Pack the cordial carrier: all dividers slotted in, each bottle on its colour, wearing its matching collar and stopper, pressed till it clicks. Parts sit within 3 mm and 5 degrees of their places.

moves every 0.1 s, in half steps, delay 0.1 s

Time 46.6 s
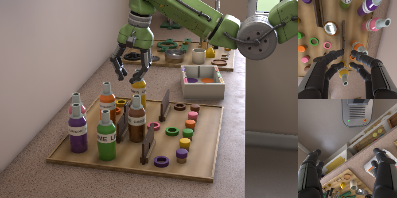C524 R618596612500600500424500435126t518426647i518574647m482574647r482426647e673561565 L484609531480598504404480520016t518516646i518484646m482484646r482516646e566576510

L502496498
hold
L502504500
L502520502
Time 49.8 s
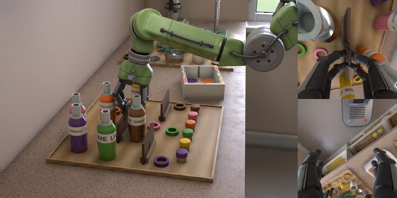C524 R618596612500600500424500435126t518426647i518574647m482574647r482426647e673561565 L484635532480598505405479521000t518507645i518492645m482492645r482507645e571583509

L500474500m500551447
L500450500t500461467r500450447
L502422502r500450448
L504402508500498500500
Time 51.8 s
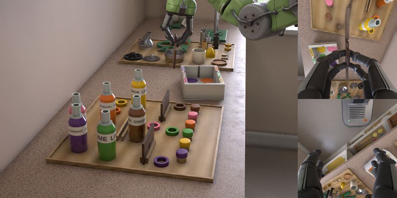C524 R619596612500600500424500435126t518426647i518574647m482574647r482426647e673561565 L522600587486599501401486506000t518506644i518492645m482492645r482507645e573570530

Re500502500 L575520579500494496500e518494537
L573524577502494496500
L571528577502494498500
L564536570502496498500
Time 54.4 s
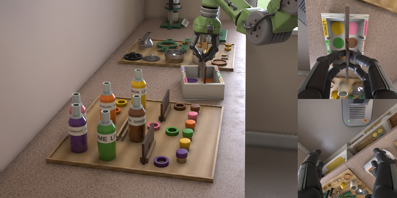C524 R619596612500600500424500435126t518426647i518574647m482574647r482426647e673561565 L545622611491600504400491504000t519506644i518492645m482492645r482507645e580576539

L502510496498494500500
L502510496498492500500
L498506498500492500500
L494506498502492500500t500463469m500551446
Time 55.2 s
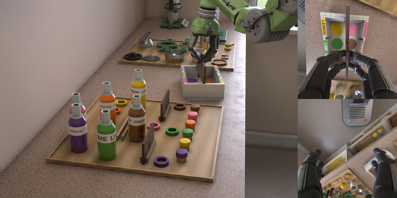C524 R619596612500600500424500435126t518426647i518574647m482574647r482426647e673561565 L544624611490600500400491498000t519506644i518492644m482492645r482507645e580575541

hold
hold
hold
L500492496
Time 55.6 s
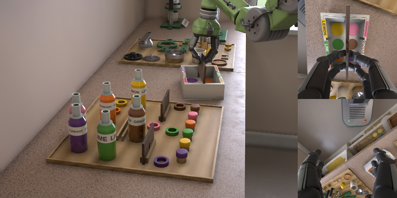C524 R619596612500600500424500435126t518426647i518574647m482574647r482426647e673561565 L545624611490600499400490501000t519506644i518492644m482492645r482507645e580575542

L500480498t500463471i500551448
L500472506i500552447
L501470514
L501478512
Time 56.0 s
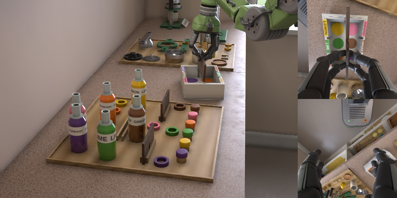C524 R619596612500600500424500435126t518426647i518574647m482574647r482426647e673561565 L545621612491600500400491501000t519506644i518492644m482492645r482507644e580574542

hold
hold
hold
L501506490502500496500
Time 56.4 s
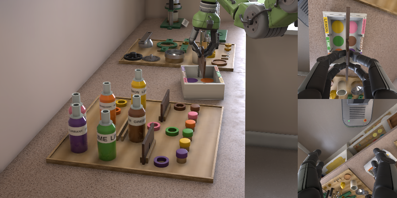C524 R619596612500600500424500435126t518426647i518574647m482574647r482426647e673561565 L545619613491600500400491501000t519506644i518492645m482492645r482507644e579573543

L499512484504500492500
L499516486506500494500
L498514492506500496500
L500510494504498498500
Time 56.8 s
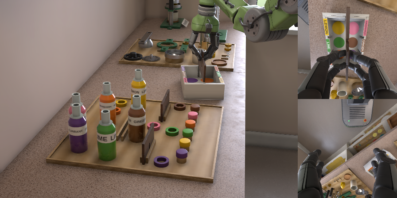C524 R619596612500600500424500435126t518426647i518574647m482574647r482426647e673561565 L545622611494600503400494501000t519506644i518492645m482492645r482507644e579575541

L502504496502496500500
L504504496502494500500
L506504496500492500500
L502506496498498500500
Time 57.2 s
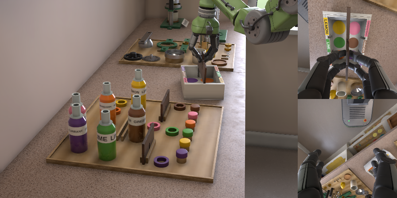C524 R619596612500600500424500435126t518426647i518574647m482574647r482426647e673561565 L545623611494600504400495498000t518507644i518492645m482492645r482506644e579576540

L498508496498506500500
L500508496498508500500
L504506498498506500500i500552446r500450451
L506506498498508500500
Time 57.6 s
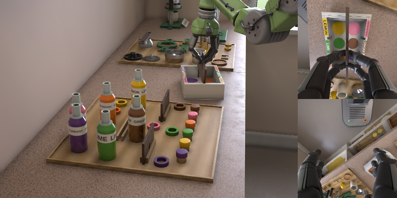C524 R619596612500600500424500435126t518426647i518574647m482574647r482426647e673561565 L545623611494600504400494501000t519506644i518492645m482492644r482507644e579576540

L508508498498510500500
L502510500494502500500
L496512504492496500500
L494506502494494500500
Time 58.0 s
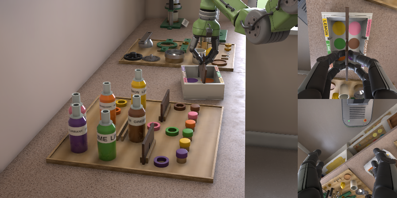C524 R619596612500600500424500435126t518426647i518574647m482574647r482426647e673561565 L546625611495600502400495503000t519506644i518492645m482492645r482507644e580576540

L496500500498498502500
hold
hold
L498504496i500552444m500552445
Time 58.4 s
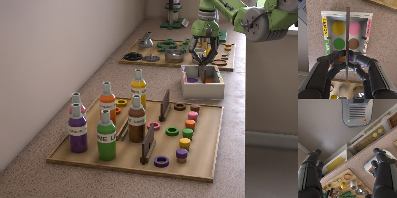C524 R619596612500600500424500435126t518426647i518574647m482574647r482426647e673561565 L545626612495600500400495502000t518506644i518492645m482492645r482506644e579575542

L496510496
L496518496500502500500
L498522498
L498528498
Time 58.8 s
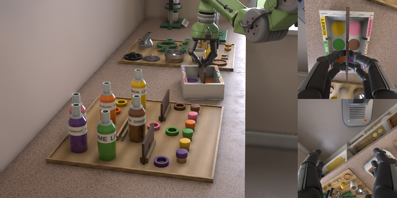C524 R619596612500600500424500435126t518426647i518574647m482574647r482426647e673561565 L545627611495600500400495502000t518506644i518492645m482492645r482506644e579576541

L498528498
L498524498
L498516498
L498508498
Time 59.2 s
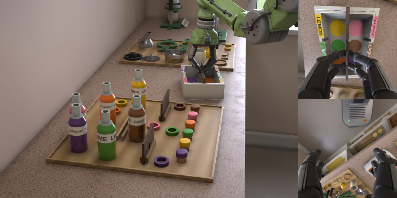C524 R619596612500600500424500435126t518426647i518574647m482574647r482426647e673561565 L545633612495600500400495502000t519506644i518492645m482492645r482506644e579577541

hold
hold
L498500498t500479488i500534477m500534478r500469480
Lt501500500i500501500m500501500r500499500
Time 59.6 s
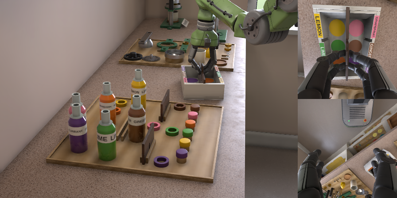C524 R619596612500600500424500435126t518426647i518574647m482574647r482426647e673561565 L545634611495600500400495502000t519506644i518492645m482492645r482507644e579577541

Lt500501500i500499500m500499500r500500501
L500496496t500501500i500499500m500499500r500500499
L500480496t500501499i500499499m500499499r500500499
L500458496t500502499i500499499m500499499r500501499
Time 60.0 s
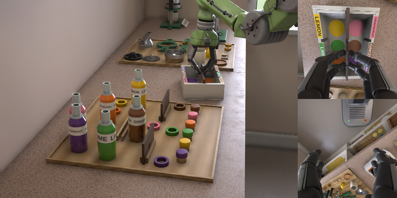C524 R619596612500600500424500435126t518426647i518574647m482574647r482426647e673561565 L545633611495600500400495502004t519509645i518489646m482489646r482509645e579577541

L498438492
L493432478
L481442449t500499500
L469460420t500501501i500498501m500498501r500503501
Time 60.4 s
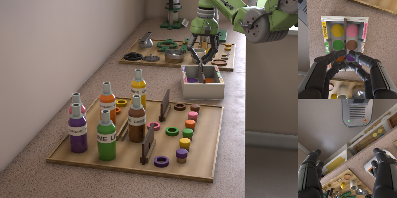C524 R619596612500600500424500435126t518426647i518574647m482574647r482426647e673561565 L544621608494600500400494502007t519511644i518488645m482489645r482510645e579575540

L462472399500502500500t500503502i500497501m500497501r500504501
L459476391498504498500t500504502i500497501m500496501r500505501
L459480387498506498500t500504501m500497501r500504501
L461484387498506498500t500503501i500498501
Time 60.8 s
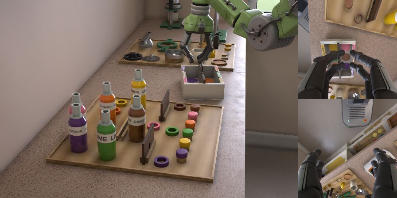C524 R619596612500600500424500435126t518426647i518574647m482574647r482426647e673561565 L536616589495600501400495504012t519514646i518486646m482486646r482514646e580577528

L463488388498506498500r500501501
L463490388498506498500
L461492385498506500500
L461494383498506500500
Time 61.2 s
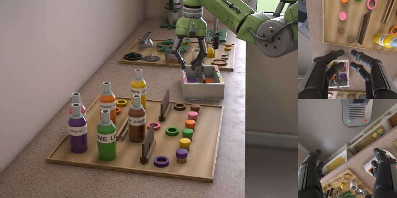C524 R619596612500600500424500435126t518426647i518574647m482574647r482426647e673561565 L528613566497600502400497508016t519516646i518484647m482484646r482516647e582577516

L461494383496506500500
L461496385496506498500
L461496385498506498500
L461498385498506498500
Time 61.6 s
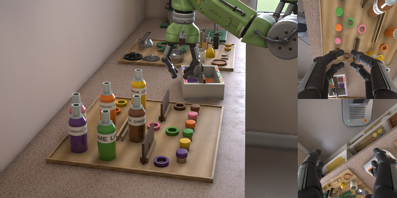C524 R619596612500600500424500435126t518426647i518574647m482574647r482426647e673561565 L522612546497600501401497512016t519516646i518484647m482484646r482516647e586575508

L459500385498506500500
L457504387498508500500
L453506389498508500500
L451508391496506500500
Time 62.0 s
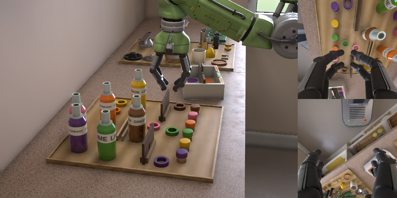C524 R619596612500600500424500435126t518426647i518574647m482574647r482426647e673561565 L512612520499600501402499517016t519516646i518484647m482484646r482516647e585573505

L446512393496504500500
L446520397498504500500
L453534413498504500500
L466550434
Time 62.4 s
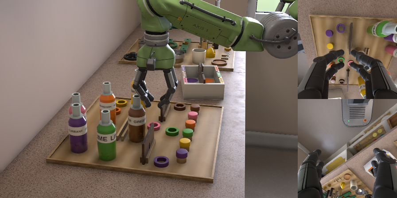C524 R619596612500600500424500435126t518426647i518574647m482574647r482426647e673561565 L502615499500600501402500520016t519516646i518484647m482484646r482516647e577572502

L480554461
L493546484
L500528496
hold
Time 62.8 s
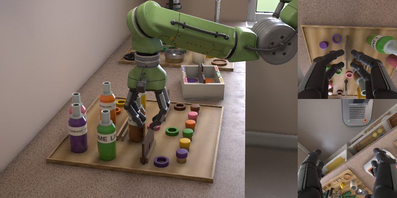C524 R618596612500600500424500435126t518426647i518574647m482574647r482426647e673561565 L498625492500600500402500521016t519516646i518484647m482484646r482516647e573575500

hold
hold
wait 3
L504498500
hold
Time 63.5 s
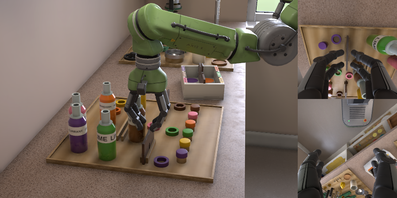C524 R618596612500600500424500435126t518426647i518574647m482574647r482426647e673561565 L498626492500600500402500521016t519516646i518484647m482484646r482516647e574576500

hold
hold
L504510502
L506522504
L504532504
